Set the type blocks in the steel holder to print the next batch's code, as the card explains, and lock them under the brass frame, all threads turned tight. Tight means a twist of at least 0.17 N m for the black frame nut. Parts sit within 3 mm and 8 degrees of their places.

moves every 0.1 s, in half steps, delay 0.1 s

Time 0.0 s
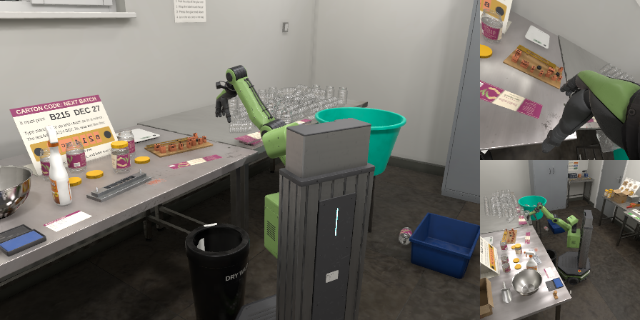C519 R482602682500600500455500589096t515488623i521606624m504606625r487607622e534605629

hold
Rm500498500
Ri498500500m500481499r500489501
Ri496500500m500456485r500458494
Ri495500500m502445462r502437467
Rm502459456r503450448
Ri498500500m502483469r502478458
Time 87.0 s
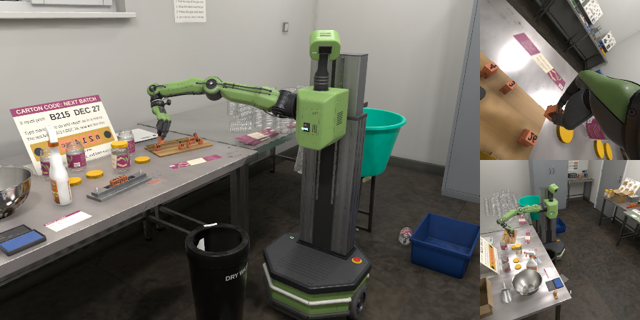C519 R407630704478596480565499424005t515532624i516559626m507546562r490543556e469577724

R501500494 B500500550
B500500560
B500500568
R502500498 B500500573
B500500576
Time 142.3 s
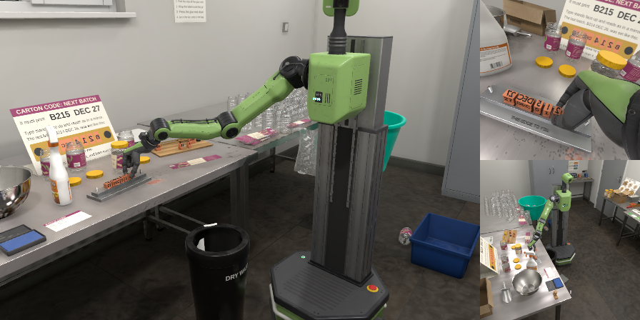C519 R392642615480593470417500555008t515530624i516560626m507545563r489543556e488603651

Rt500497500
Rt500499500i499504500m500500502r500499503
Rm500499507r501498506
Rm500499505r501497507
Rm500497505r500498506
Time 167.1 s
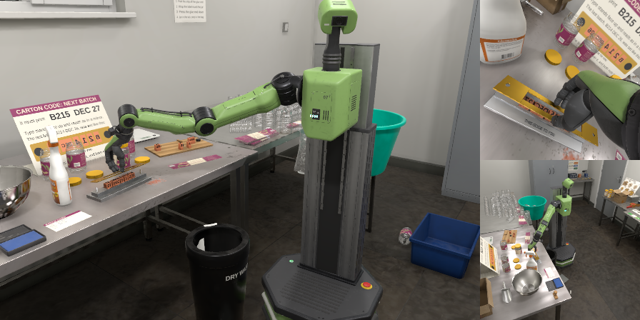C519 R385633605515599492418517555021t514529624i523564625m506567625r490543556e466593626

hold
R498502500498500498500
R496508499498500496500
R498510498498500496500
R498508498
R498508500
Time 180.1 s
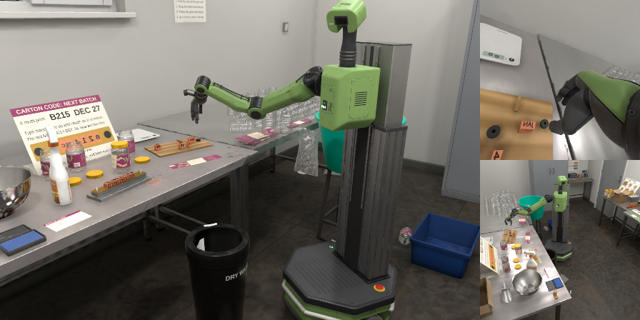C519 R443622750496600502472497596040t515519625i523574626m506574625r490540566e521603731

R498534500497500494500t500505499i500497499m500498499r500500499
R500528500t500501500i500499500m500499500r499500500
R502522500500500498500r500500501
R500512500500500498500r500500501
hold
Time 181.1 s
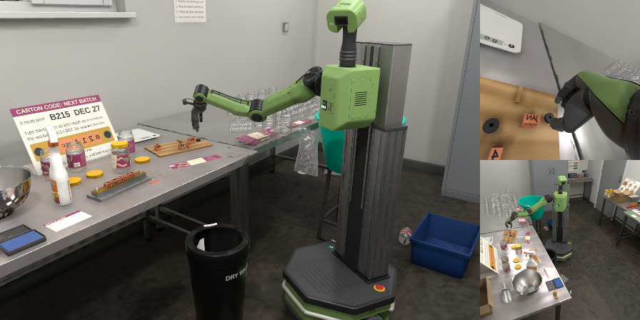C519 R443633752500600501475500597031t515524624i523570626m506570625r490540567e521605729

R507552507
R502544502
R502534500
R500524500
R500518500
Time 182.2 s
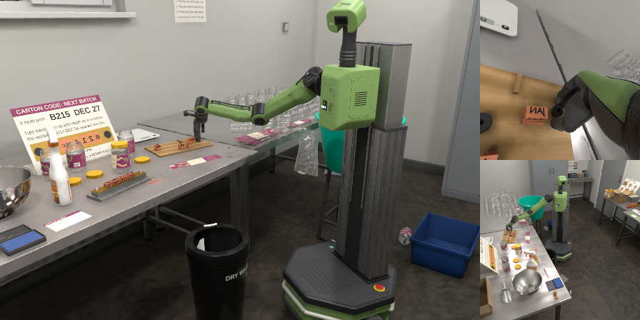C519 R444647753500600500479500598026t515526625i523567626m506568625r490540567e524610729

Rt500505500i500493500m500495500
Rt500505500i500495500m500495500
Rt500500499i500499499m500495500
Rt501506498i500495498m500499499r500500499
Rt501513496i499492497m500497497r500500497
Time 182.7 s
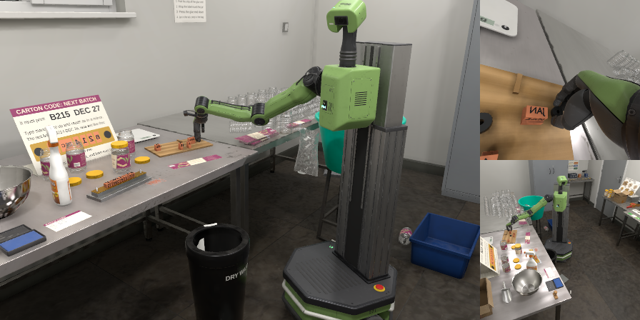C519 R444647753500600500479500598019t515527625i524562626m506562626r490540567e524610729

R500498498t502516496m500496498
R500484498m500495498r500500497
R500470500i498492498r500500497
R500456500r500500497
R500450500i498491497r500500497
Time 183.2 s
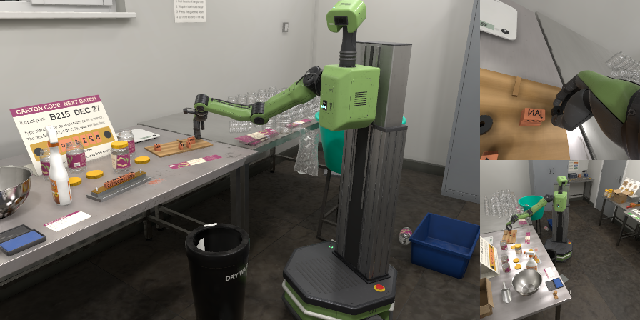C519 R444643753500600501479500598017t515530624i524561626m506563625r490540562e524609729

R500456500m500494498r500501497
R502468500t502514496
R500482500t502515496i499491497r500501497
hold
Rm500494497r500501498
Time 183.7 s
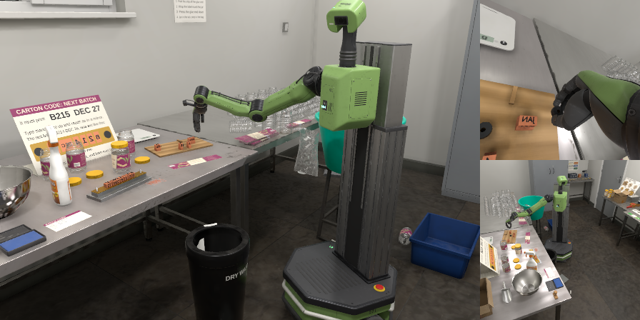C519 R444634753500600501479499598017t515530624i524561626m506562625r490541557e522606730

Rt502516495i498490497
R502498500m500493497r500501499
R502494500
R500486500e500484500
R500474500e500472498
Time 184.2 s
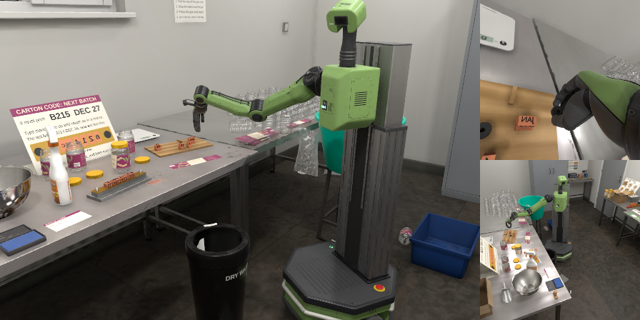C519 R445633753500600501479499598016t515530624i524561626m507562625r490543556e522605730

R500464498e500462498
R502456498e500458500
R500448500e498454500
R500448500e498454500
R500450500t503517495e498454500
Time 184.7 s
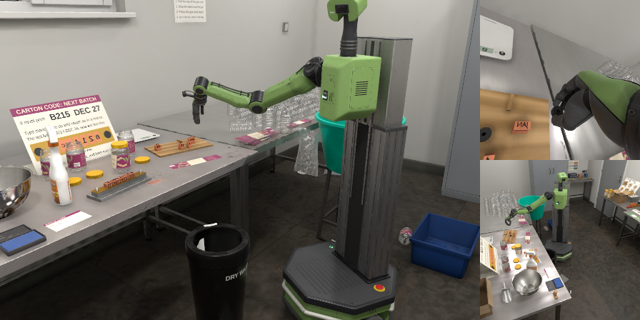C519 R444622753500600501479500598016t515530624i524561626m507562625r490543556e522595730

R500454500e500456500
R500456500e500458500
R500460500e500460500
R502462500e500460500
R502460500e500458500
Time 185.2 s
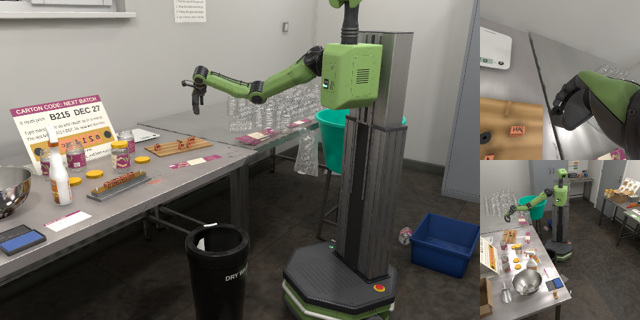C519 R444610753500600501479500598016t515530624i524561626m507562625r490543556e521584730

R500456498e500456500
R500456498e500456500
R500456500e500456500
R500458500e500456500
R500454500e500456500
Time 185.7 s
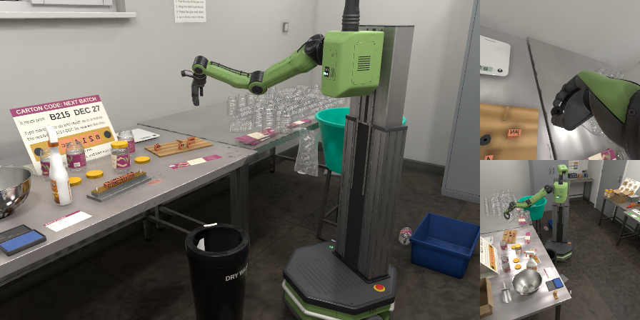C519 R444598753500600501479500598016t515530624i524561626m507562625r490543556e522572730

R502458500e500458500
R500458500e500458500
R500456500e500456500
R500456500e500456500
R500458500e500458500
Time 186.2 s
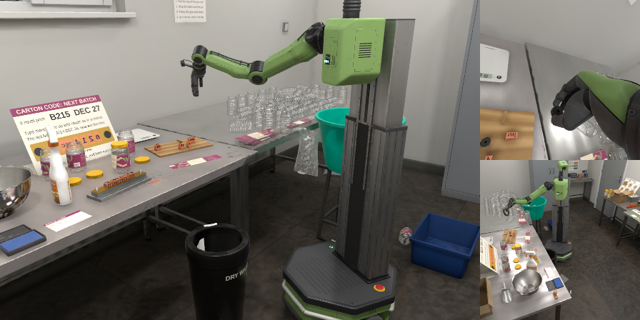C519 R444587753500600501479500598016t515530624i524561626m507562625r490543556e522560730

R502462500e500460500
R502472498e502464498
R500482498e502476498
hold
hold
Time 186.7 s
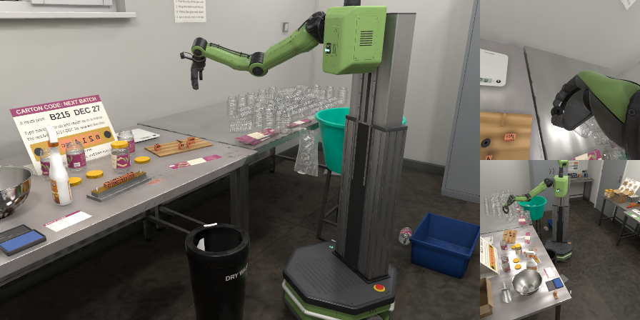C519 R445579753500600501479500598016t515530624i524561626m507562625r490543556e522551730

hold
hold
hold
R500504484502492498500
R498510468501482496500
R498516452503472496500
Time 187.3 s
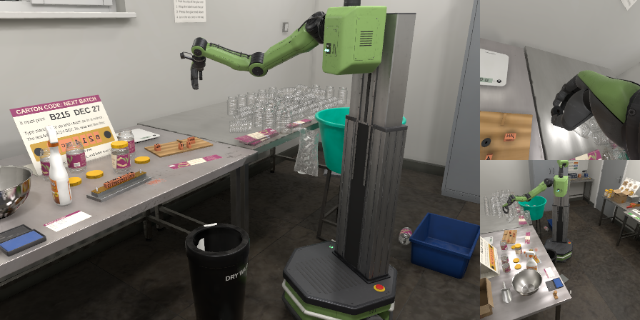C519 R444579752501600501477499597016t515530624i524561626m507562625r490543556e522551730

R499516442506468497500
R502520435506466497500t504517495m499494498
R502520435504464498500
R502518435504462498500
R502518433504462499500t502517495
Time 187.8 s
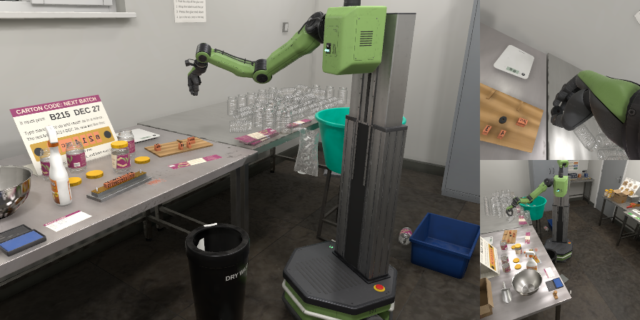C519 R445584737503600506449496586016t516530624i524561626m506562625r490543556e526559727

R506518433504464501500i498489496
R508518433504464501500t502518494
R507518431504464501500
R509518428502464502500
R511518428502464504500
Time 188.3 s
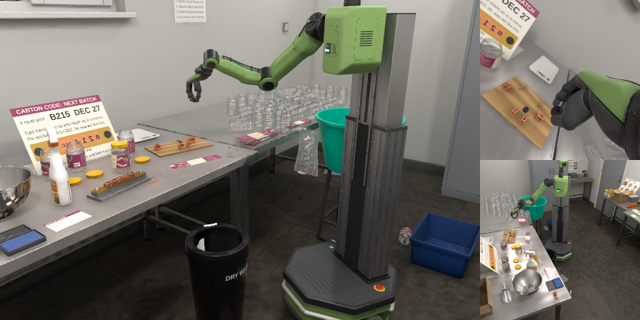C519 R447589720499599511423493563016t516530624i525561626m506562625r490543556e532568724

R513518428502462504500
R515516426503462506500
R517514425501464506500
R518514423501464506500
R520514421501464506500
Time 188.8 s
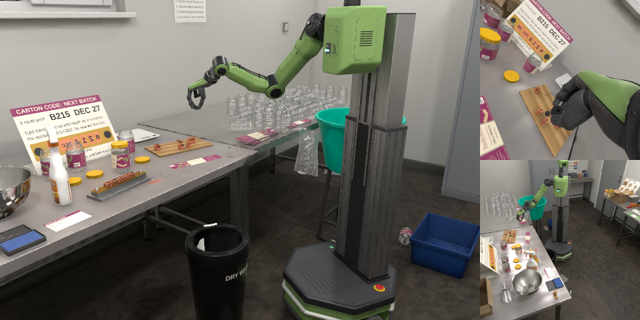C519 R450594701491599512407488533016t516530624i525561626m506562625r490543556e540576719

R524512418499464508500t501517494i497488496m500494497
R526512416499464508500
R527510414499464510500
R531508411497464510500
R535504409498466512500
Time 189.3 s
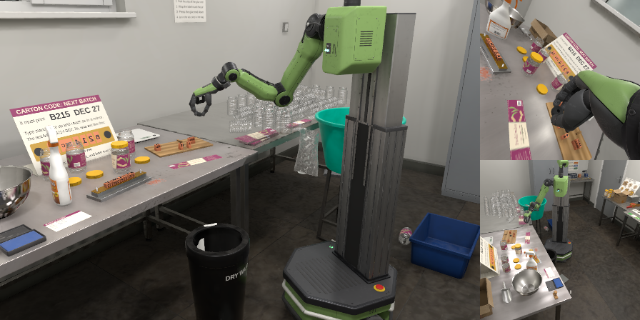C519 R456597680480598507402480500016t515530624i524561626m506562625r490543556e548584711

R537502407496466515500
R539500406496466515500
R539496410496470515500
R535494423496476515500
R528494438496482513500
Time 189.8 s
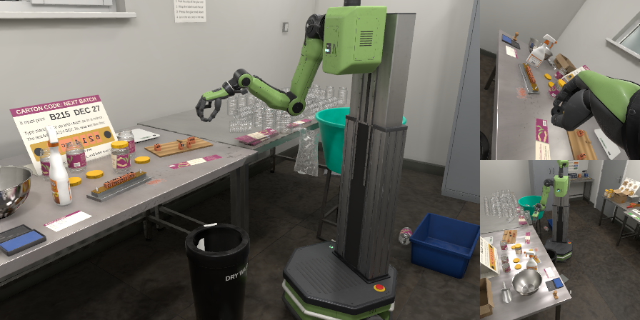C519 R466597656467594497410467472016t515530624i524561626m506562625r490543556e561591697

R522494453497486508500
R516494466497490506500
R508498481
R503500494
hold
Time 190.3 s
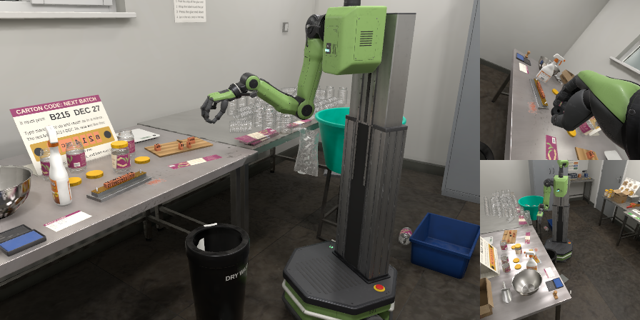C519 R471595644460591490416460463016t515530624i524561626m506562625r490543556e568593689

hold
B500500502
B500500507
B500500516
B500500525
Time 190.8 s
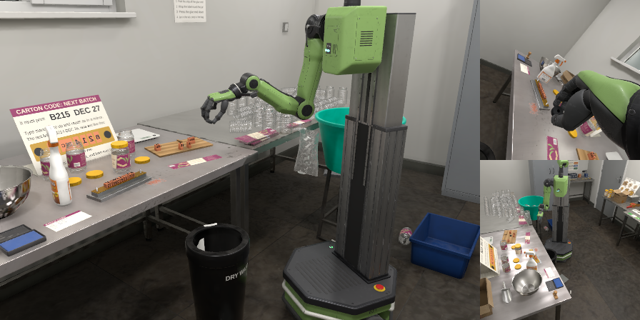C519 R471595642460591490417460462016t515530624i524561626m506562625r490543556e568593688

R500500498 B500500532
B500500540
R500500498 B500500547
B500500554
B500500560
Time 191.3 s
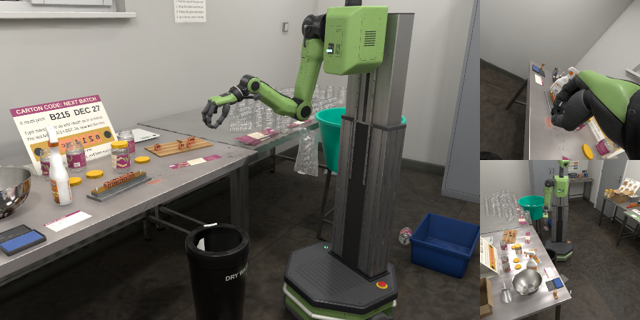C519 R474595622462591484423460450016t515530624i524561626m506562625r490543556e564593681

R502500498 B500500566
Rt501517495m500494498 B499500570
B499500574
B500500578
B500500581
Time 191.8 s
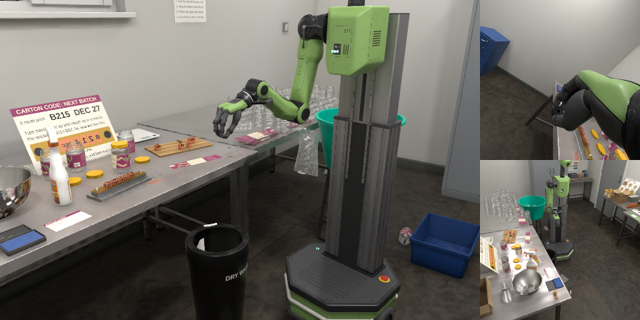C519 R488595586468591475438460432016t514530624i524561626m506562625r490543556e560593668

R500500498 B500500583
B500500584
B500500584
B500500583
B500500582
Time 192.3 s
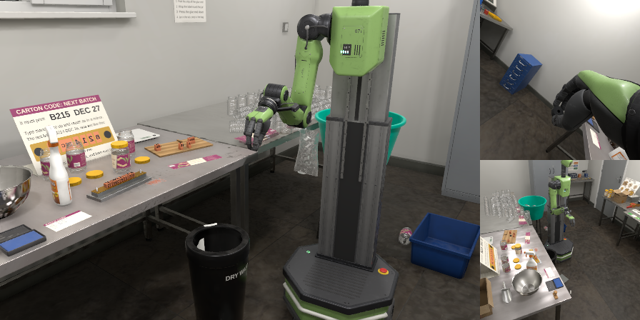C519 R516595550477591466462460417016t514530624i524561626m506562625r490543556e559593650

B499500580
B499500577
B500500573
B500500568
B500500563
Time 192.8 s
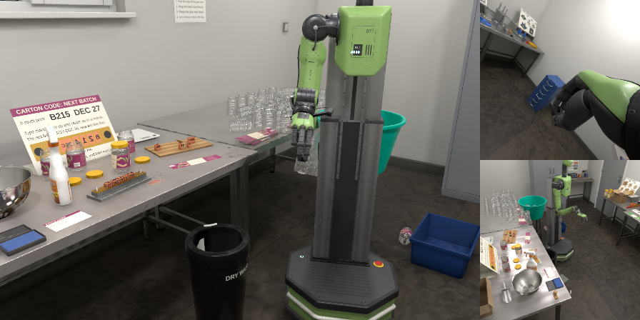C519 R550595526488591461487460409016t514530624i524561626m506562625r490543556e564593633

B500500557
Rt504518495 B500500550
R500500502 B500500543
B500500536
R498500500 B500500528
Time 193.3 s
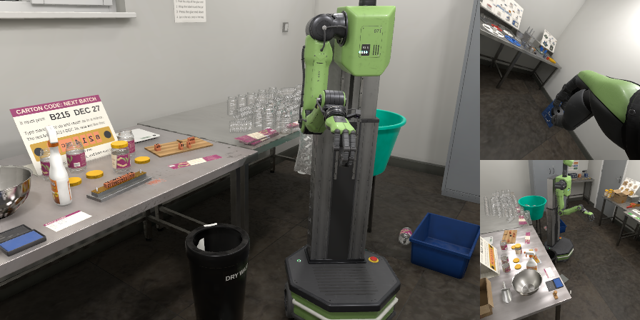C519 R577595516495591459505460409016t515530624i524561626m506562625r490543556e569593623

B500500520
B500500512
R498498500 B498500504
B487500500
B472500499
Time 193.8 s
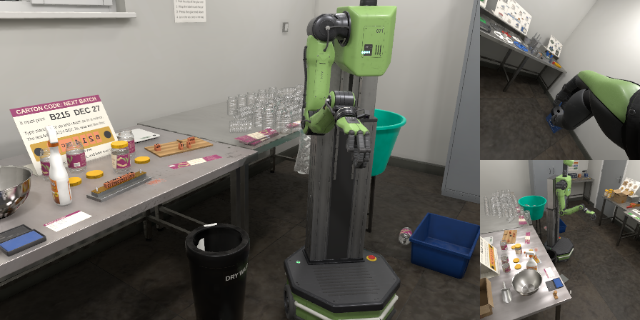C519 R584595514497591459510460409016t515530624i524561626m506562625r490543556e571593620

B458500500
B453500500
B455500500
R502502498 B466500500
B483500500
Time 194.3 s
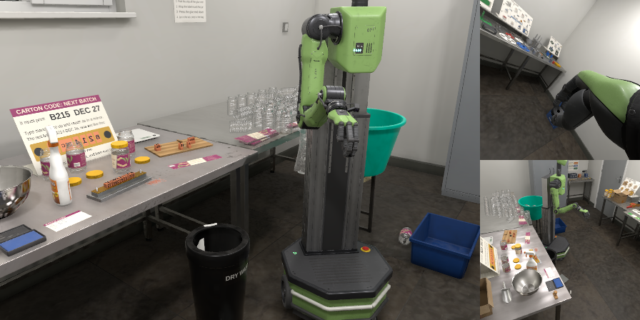C519 R582594537497591459510459409016t515530624i524561626m506562625r490543556e570593641

B498500499
B506500496
B510500492
B514500488
B518500485
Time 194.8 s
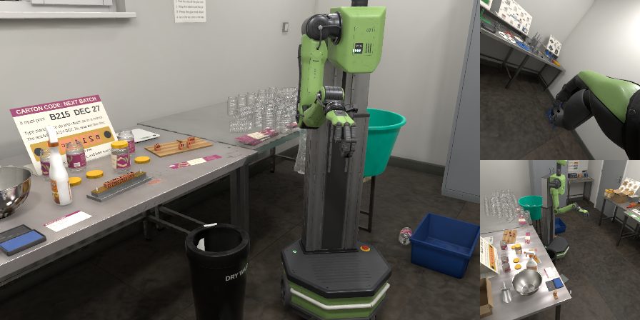C519 R580595536497591459508460409016t515530624i524561626m506562625r490543556e569593643

B523500482
B527500479
R498502498 B531499475
B535499471
B539499470
